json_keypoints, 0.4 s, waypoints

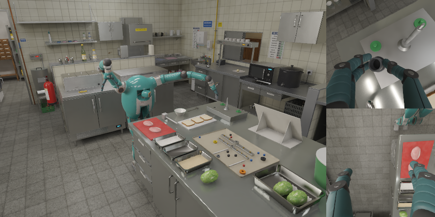R 385 -456 444, 0 0 -100, 0 100 0, 126, tips 0 -75 146, 12 74 147, -12 74 147. L 530 747 199, 17 50 -85, 85 -51 -13, 22, tips 0 12 145, 12 -28 147, -12 -28 149. Base. Camera 2233 -993 1003, -80 47 -38, 51 86 -1
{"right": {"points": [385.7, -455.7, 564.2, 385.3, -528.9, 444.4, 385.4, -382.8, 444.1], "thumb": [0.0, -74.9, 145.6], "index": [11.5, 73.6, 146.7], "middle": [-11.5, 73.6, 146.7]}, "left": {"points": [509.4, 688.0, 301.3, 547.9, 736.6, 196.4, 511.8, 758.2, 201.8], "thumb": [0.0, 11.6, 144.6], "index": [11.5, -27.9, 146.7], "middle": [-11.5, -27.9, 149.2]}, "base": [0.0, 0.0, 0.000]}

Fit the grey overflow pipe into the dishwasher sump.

{"right": {"points": [385.6, -456.1, 564.1, 385.3, -529.4, 444.3, 385.3, -383.3, 444.0]}, "left": {"points": [540.5, 644.6, 241.1, 568.0, 694.5, 134.6, 547.1, 711.9, 141.0], "thumb": [0.0, 3.8, 141.3], "index": [11.5, -27.7, 146.7], "middle": [-11.5, -16.0, 146.7]}, "base": [-0.1, 0.0, 0.000]}
